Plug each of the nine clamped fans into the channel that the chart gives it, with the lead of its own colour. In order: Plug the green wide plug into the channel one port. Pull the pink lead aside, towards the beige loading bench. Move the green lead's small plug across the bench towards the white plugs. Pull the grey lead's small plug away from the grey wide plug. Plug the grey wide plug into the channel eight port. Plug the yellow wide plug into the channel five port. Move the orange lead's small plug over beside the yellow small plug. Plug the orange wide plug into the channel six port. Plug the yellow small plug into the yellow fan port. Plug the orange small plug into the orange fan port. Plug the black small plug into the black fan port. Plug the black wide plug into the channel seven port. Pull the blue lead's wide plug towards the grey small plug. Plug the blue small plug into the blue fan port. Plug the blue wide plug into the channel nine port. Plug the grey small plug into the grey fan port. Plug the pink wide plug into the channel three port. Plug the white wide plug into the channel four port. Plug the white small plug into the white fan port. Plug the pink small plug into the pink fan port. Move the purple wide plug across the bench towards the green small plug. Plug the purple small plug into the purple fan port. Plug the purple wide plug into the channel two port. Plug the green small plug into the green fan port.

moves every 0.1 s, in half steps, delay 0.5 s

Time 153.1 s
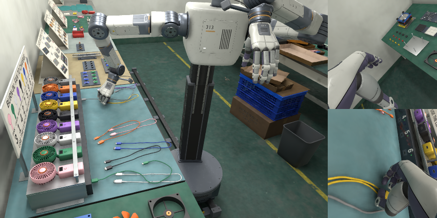C533 R426698566471596506479500402002t518534605i518559607m506544574r490540566l479539559e430581552 L573574421500600500496500600096t515512623i521394624m504394625r487393622l472396602e645554476

R496508494t500499501
R496508494i501495500
Ri501495500
Ri501495500
Ri500495499
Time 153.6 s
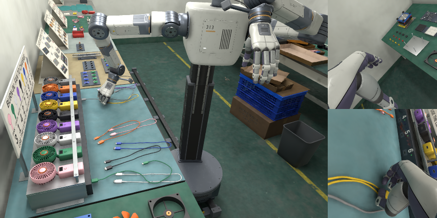C533 R426698566471595506479500402002t517534606i518559608m506544575r490540566l478539560e430581552 L573574421500600500496500600096t515512623i521394624m504394625r487393622l472396602e645554476

Ri500495499
Ri501496499
Rt501502500i500499500m500500499r500500499l500500499
Rt501505498i501497498m500500497r500500497l500500498
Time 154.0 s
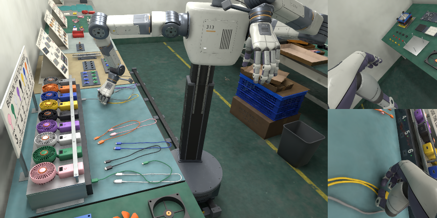C533 R426698565471595506479500402001t517533606i519554608m506544575r490540566l478539560e430580552 L573574421500600500496500600096t515512623i521394624m504394625r487393622l472396602e645554476

Rt501507498i501495497l501500497
Rt501507498m500500497r500500497l501501497
Rt501507498i500496498m500500497r500500497
Rt501507498m500500497r500500497l501501498
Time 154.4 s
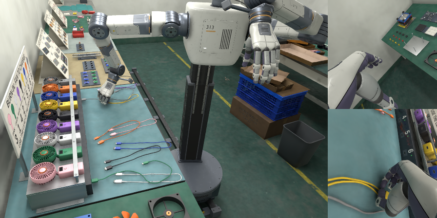C533 R426698566471595507479500402000t517534606i520549607m506544575r490540566l478539560e430581552 L573574421500600500496500600096t515512623i521394624m504394625r487393622l472396602e645554476

R497500486i500497498m500500497r500500497l500500498
R498490475500498500500m500500497r500500497l500500498
R500486470499490502500t502507498m500500497l500500498
R503488477500476504500t502507498i501495497m500500497r500501497l500501498
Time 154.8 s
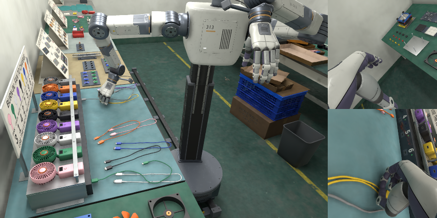C533 R427699566471596507479500402000t517536605i521546605m506544571r490540563l479540557e430581552 L573573421500600500496500600096t515512623i521394624m504394625r487393622l472396602e644554476

R510494482499468508500i501495497m500500497l500501498
R511498481499464508500l500501498
R511502481499464508500m500501498r500501499
R509502480500462509500i501497497l500501499
